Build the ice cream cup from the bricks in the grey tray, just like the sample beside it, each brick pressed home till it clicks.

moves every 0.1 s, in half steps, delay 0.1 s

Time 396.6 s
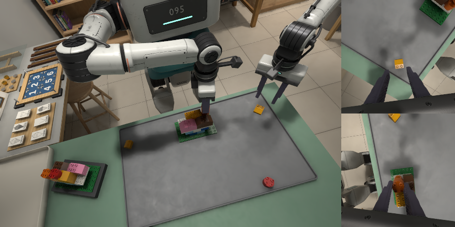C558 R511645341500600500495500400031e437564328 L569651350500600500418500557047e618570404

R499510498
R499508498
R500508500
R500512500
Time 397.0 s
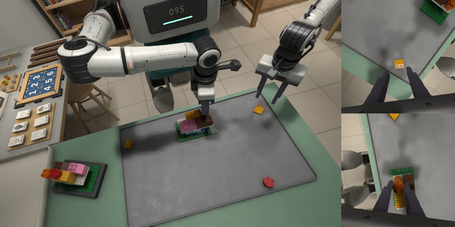C558 R510647340500600500495500400031e437566327 L569651350500600500418500557047e618570404

R500516500
R500520500
R500522500
hold
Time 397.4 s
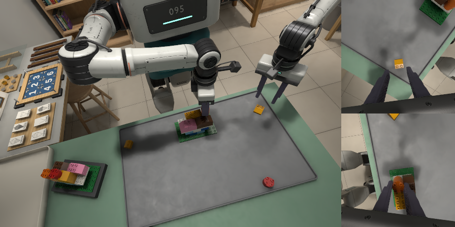C558 R510648340500600500495500400031e438566327 L569651350500600500418501557047e618570404

hold
R500512500
R500504500500498500514
R500502500
hold
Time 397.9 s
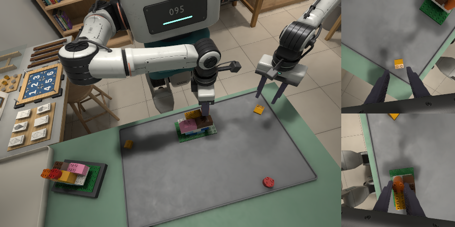C558 R510648340500600500495500400031e438566327 L569651350500600500418500557047e618570404

hold
R500500500500500500500
hold
R500494500500500500503
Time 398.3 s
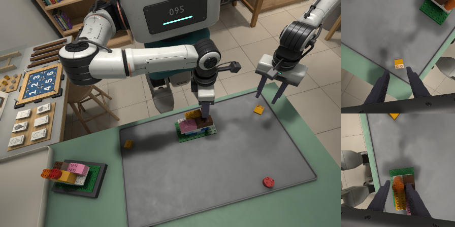C558 R510649340500600500495500400045e438567327 L569651350500600500418500557047e618570404

R496468498500504500500e493476504
R488444496500514500500
R468452493500536500500
R449476486501558502500
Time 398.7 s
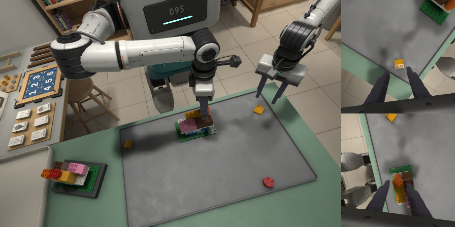C558 R508641340501600500487500401048e436562328 L569651350500600500418500557047e618570404

R441492484501570502500
R439496486500572500500
R439500486500570500500
R438504484501570502500
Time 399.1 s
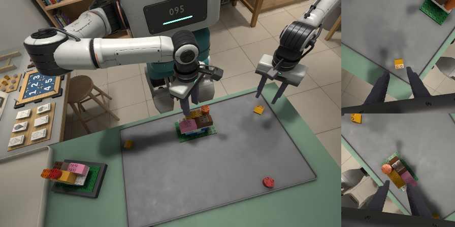C558 R496639336501600500439500420048e423558329 L569651350500600500418500557047e618570404

R440508483501570502500e444488514
R440510483500570500500
R439510486500570500500
R439512486501570502500
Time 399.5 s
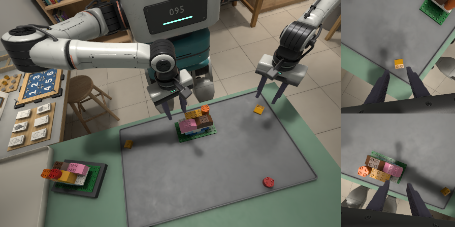C558 R482640333501600500407501462048e410557332 L569651350500600500418500557047e618570404

R440514483499570503500
R440514483499570503500
R439516486501570502500
R439518486500570500500e449504525
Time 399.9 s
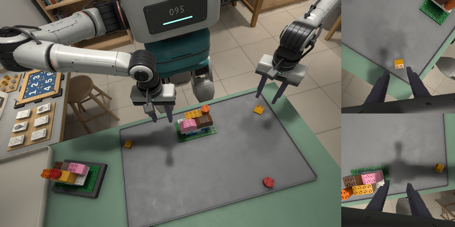C558 R469643329500600500401500515048e398558335 L569651350500600500418500557047e618570404

R439522486500570500500e452506525
R439524486500570500500e455510526
R438526484501570502500e455516526
R440526483501570502500
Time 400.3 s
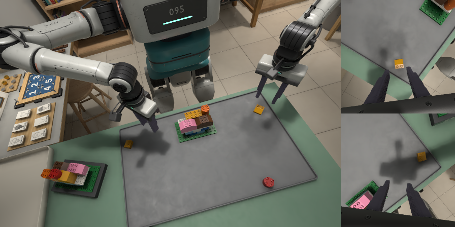C558 R456648326501600500423500563048e386560341 L569651350500600500418500557047e618570404

R440526483498570501500
R439526486498570501500
R439526486501570502500
R441528484501570502500e460534530
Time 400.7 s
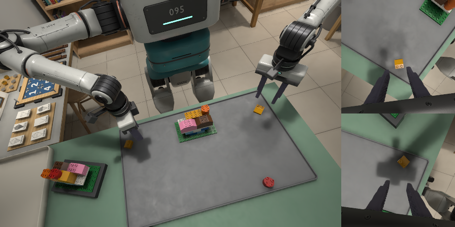C558 R442654322500600500466500594048e376565348 L569651350500600500418500557047e618570404

R442528486499568503500
R445528487498562501500
R461528488500546500500
R476530492500530500500e488526511
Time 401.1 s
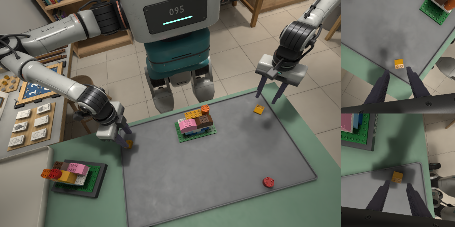C558 R430660319500600500514500599048e368571354 L569651350500600500418500557047e618570404

R488520496
R496506501498504501500
hold
hold
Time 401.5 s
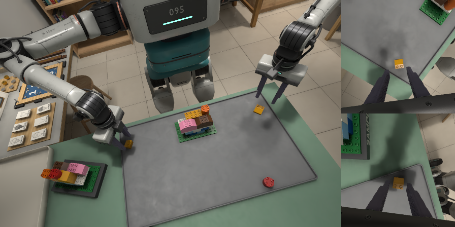C558 R428664318500600500524500597048e366575356 L569651350500600500418500557047e618570404

R500514500
R500528500
R502534499
R502530499
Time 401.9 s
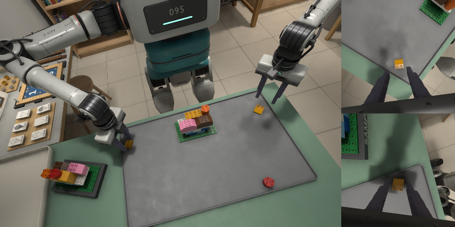C558 R428667318500600500524500597048e367575355 L569651350500600500418500557047e618570404

R501518502
R500504500500500500500
R500500500
hold
R500500500500500500460
R500500500500500500460
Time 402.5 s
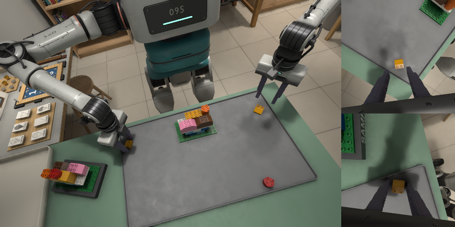C558 R428671318500600500524500597048e368577354 L569651350500600500418500557047e618570404

R500500500500500500460
hold
R500500500500500500460
hold
R501494502
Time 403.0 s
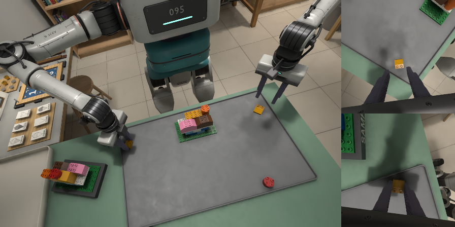C558 R428671318500600500524500597031e368577354 L569651350500600500418500557047e618570404

R508472502500490500500
R517452503500476500500
R532454507500456500500
R544464511500440500500
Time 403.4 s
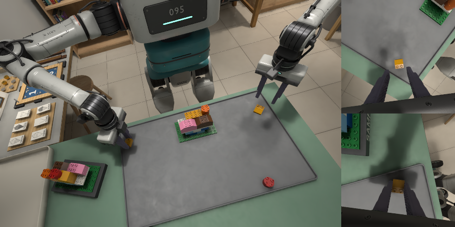C558 R430665319500600500515500599031e368575354 L569651350500600500418500557047e618570404

R549472515503432501500e529478471
R551474514502430499500e531476471
R549476512500430500500
R551474511500430500500
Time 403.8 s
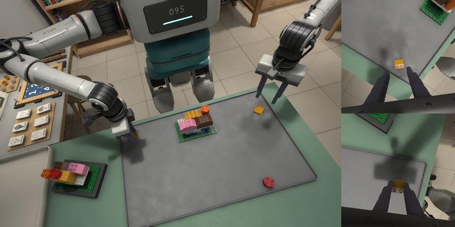C558 R440658322500600500467500594031e373571349 L569651350500600500418500557047e618570404

R551474514502430499500
R551476514502430499500
R549476512499430498500
R549476512499432498500e536482478
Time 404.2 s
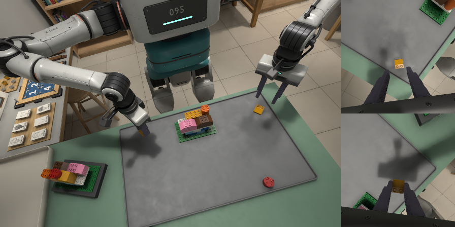C558 R451653325499600500423499564031e381568343 L569651350500600500418500557047e618570404

R549474512500432500500e540478477
R549474512500430500500e543482478
R551476514502430499500
R549476512502430499500
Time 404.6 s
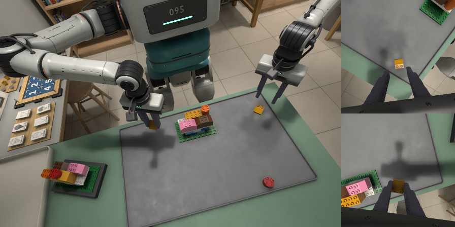C558 R462647327499600500401500516031e390564338 L569651350500600500418500557047e618570404

R549478512500430500500
R551482514500430500500
R549484512502430499500
R549484512501432497500e541494486
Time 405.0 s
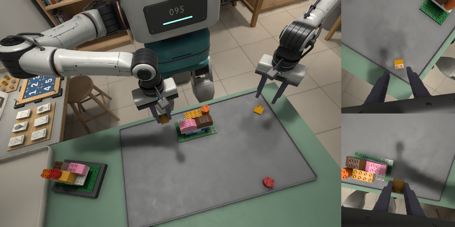C558 R473642331499600500407499464031e400562333 L569651350500600500418500557047e618570404

R549486512499432498500e547492487
R549488512499430498500e547496487
R549490512500430500500
R549490512500430500500
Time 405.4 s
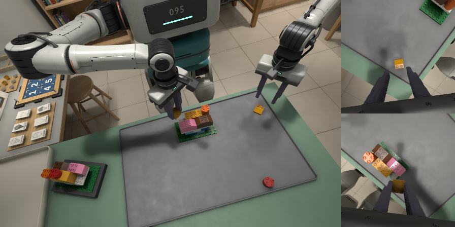C558 R484639333500600500438500422031e410561330 L569651350500600500418500557047e618570404

R551492514500430500500
R549494512501430497500
R547502512501434497500
R541510511500440500500
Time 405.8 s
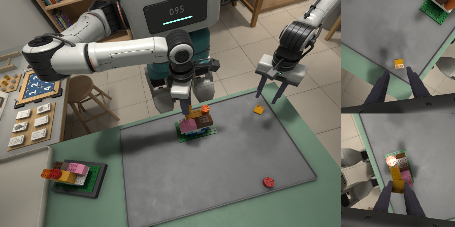C558 R495637336500600500486500401031e421562328 L569651350500600500418500557047e618570404

R532518507500456500500
R521520505499474498500
R508514502
R501504502500498500500
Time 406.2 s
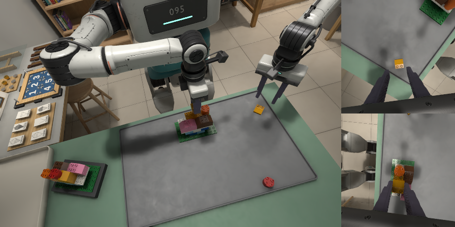C558 R502641338500600500520500402031e428565327 L569651350500600500418500557047e618570404

hold
hold
R500512500500498500500
R502522499
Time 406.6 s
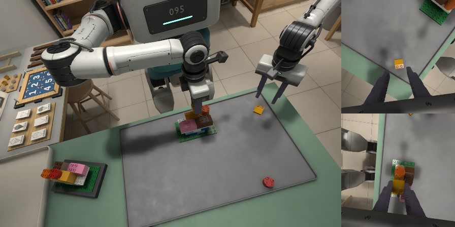C558 R502641338500600500521500402031e428566327 L569651350500600500418500557047e618570404

R503524501
R503518501
R503512501
R501510502
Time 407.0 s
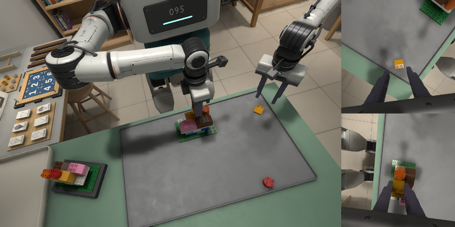C558 R503646338500600500522500402031e429568326 L569651350500600500418500557047e618570404

R500508500
R500508500
R500512500
R500514500
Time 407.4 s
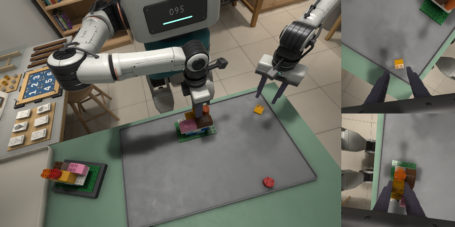C558 R503648338500600500522500402031e429569326 L569651350500600500418500557047e618570404

R500520500
R498524501e504506499
R498522501e503500501
Re502508499
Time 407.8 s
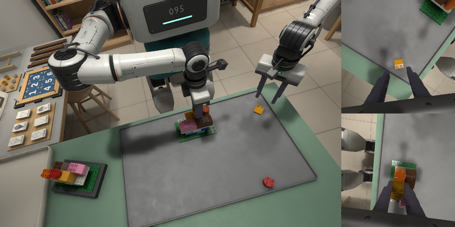C558 R503648338500600500522500402031e430569326 L569651350500600500418501557047e618570404

hold
hold
R500512500
R500504500500500500514
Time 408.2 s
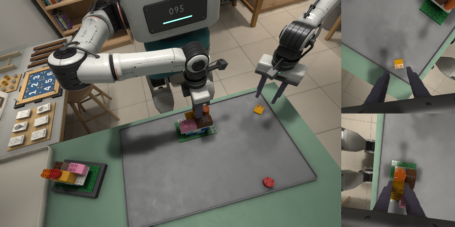C558 R503648338500600500522500402031e430569326 L569651350500600500418501557047e618570404

R500502500
hold
hold
hold
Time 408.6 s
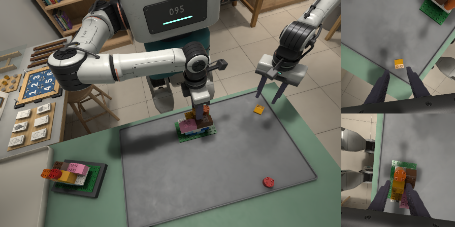C558 R503649338500600500522500402045e430569326 L569651350500600500418500557047e618570404

hold
R500494500500500500540 L500504500
R497472499500500500540 L497528499
R491448497500500500540 L494554499
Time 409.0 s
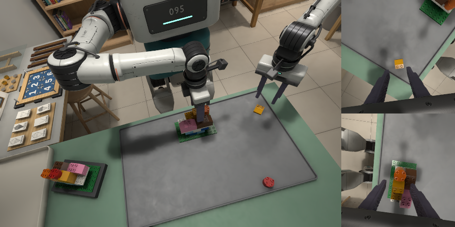C558 R503647338500600500522500402077e430569326 L569652349500600500418500557047e618570404

R455454487500500500540 L494560499
R417474477500500500540 L497548499
R394500473501500502540 L497526499
R392516472501500502540
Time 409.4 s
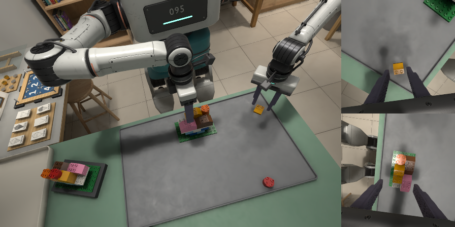C558 R490639335501600500522500402088e419565327 L568663349500600500418500557047e618574401

R392524472501500502529e395512530 L500502500
R390524471
R393524471
R393526471
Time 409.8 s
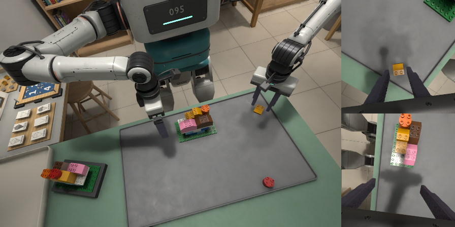C558 R467644328500600500522500402125e395568334 L568664349500600500418500557047e618575401

R394524473
R400522474
R418520479
R437514482
